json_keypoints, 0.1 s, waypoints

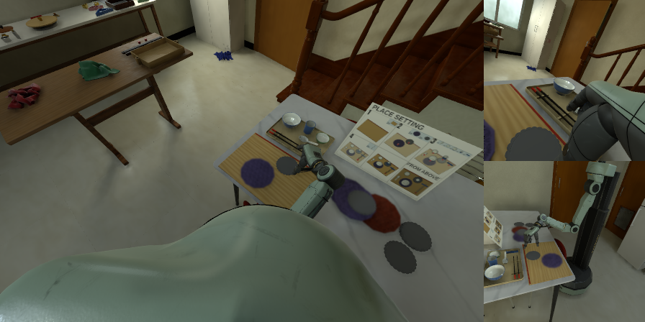R 632 -92 89, 24 30 -92, 96 6 27, 81, tips 20 -13 147, 20 122 149, 8 52 90, -13 49 81. Base. Camera 96 21 810, 51 17 -84, 31 -95 0
{"arm": {"points": [603.6, -128.3, 199.9, 583.6, -95.3, 75.5, 681.1, -89.5, 102.7], "thumb": [19.7, -13.4, 147.4], "index": [19.8, 121.7, 149.5], "middle": [7.9, 52.4, 89.8], "ring": [-13.1, 48.5, 80.5]}, "base": [0.0, 0.0, 0.000]}

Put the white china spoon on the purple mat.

{"arm": {"points": [611.0, -130.3, 199.2, 593.1, -98.2, 74.8, 687.4, -92.0, 101.6], "thumb": [19.7, -9.9, 148.4], "index": [19.8, 118.2, 150.0], "middle": [7.8, 52.0, 90.3], "ring": [-13.1, 48.6, 80.1]}, "base": [0.0, 0.0, -0.001]}
